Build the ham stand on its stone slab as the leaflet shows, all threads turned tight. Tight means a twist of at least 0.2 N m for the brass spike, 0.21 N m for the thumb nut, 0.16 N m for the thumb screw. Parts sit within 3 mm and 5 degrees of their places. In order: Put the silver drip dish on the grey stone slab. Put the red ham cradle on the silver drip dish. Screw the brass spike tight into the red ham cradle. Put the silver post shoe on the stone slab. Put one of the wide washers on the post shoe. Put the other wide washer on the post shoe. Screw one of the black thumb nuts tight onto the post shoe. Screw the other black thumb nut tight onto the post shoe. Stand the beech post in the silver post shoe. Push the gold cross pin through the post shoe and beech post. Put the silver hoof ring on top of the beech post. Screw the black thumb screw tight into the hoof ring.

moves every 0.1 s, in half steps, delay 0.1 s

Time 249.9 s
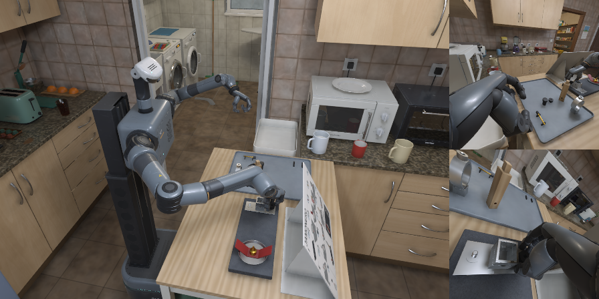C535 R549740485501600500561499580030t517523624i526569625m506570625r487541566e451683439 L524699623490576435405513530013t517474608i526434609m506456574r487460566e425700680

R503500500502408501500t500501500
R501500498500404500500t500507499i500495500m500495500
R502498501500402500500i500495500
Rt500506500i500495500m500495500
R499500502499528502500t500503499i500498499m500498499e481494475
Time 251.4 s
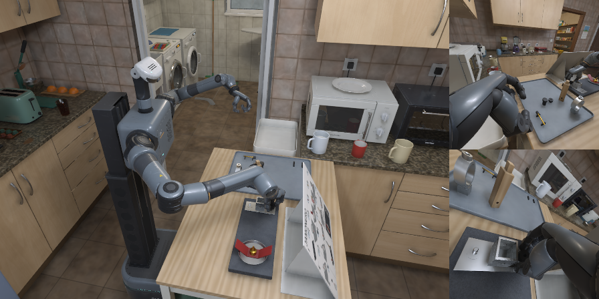C535 R549740485500600500556500583029t517523624i526569624m506568624r487541566e452683439 L524699622490576435405513530013t517474608i526434609m506456574r487460566e425700680

R500502500502384501500t500507499i500496500
R503498500500386500500t500507499
R502498501500452500500t500505500i500495500
R499498502497544500500t500505499i500498500m500498500e462500457
R497500498497600500500t501520494i499493497m500492497r500500498
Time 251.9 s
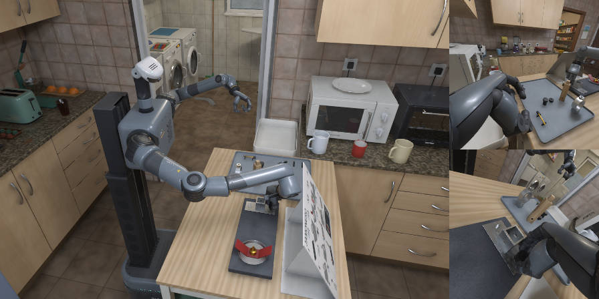C535 R550740485500600500489500599024t517526624i525565625m506569624r487540567e470688457 L525700623490575435405513529013t517474608i526434609m506456574r487460566e425700680

R494500498500612500500t503528490i499489496m500488496r500500497e415486416
R497500500501604498500t503512497i500494499m500497499r500500499
R500500503498594499500t502496502i500499501m500503501r500500502
R500498503500582500500t502494501i500500501m500504501
R499500502501528498500t501495501i500501500m500504501
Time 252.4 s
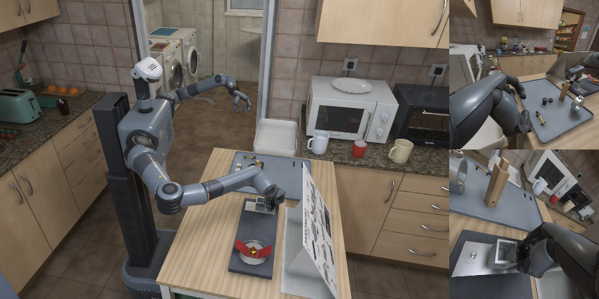C535 R550740485500600500573500568023t515527624i525566625m506567624r487540566e451684439 L524699623490575435405513530013t517474608i526434609m506456574r487460566e425700680

R500502497501460498500t501496500i500502499m500504500
R500502497500420500500t501496500i500502499
R503498500501402498500i500502500m500500499
R502498501501392498500t500507499i500497500m500498500
R502498501500386500500i500495500m500495501
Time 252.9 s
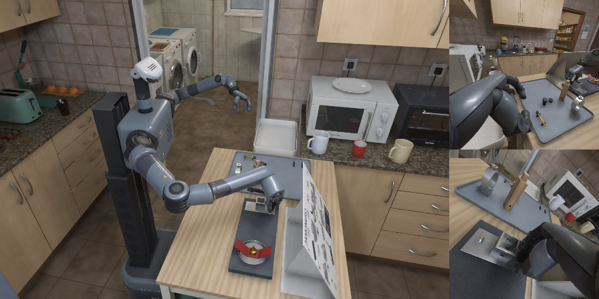C535 R549740485501600500531499595031t516523624i525568625m506571624r487540567e456687443 L524699622490576435405513530013t517474608i526434609m506456574r487460566e425700680

R502498501500400500500m500497501e585490595
R500498500499480502500t501500500i500499500m500495500
R500498500497566500500t500501500i500499500m500499500
R495500497497606500500t500514496i500494498m500495498r500500498e415494409
R494500498500612500500t501516496i499492498m500495498
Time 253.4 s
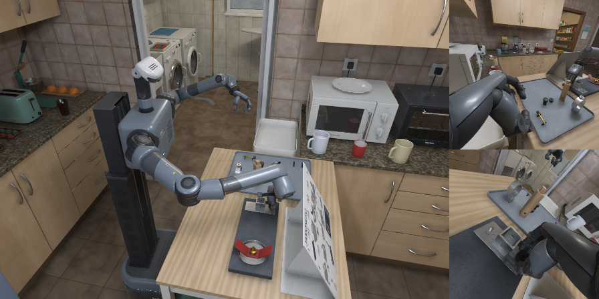C535 R550740485500600500514500599023t516526624i525565625m506566625r487540567e465687451 L525700623490575435405513530013t517474608i526434609m506456574r487460566e425700680

R499500502500604500500t501504499i500497499m500498499r500500499
R500500503500592500500t502496501i500499500m500501500r500500501
R500500503501570498500t502496501i500501500
R498500499501508498500t502496500i500502500m500502500
R500500497500448500500t501497500i500503500m500503500r500500501
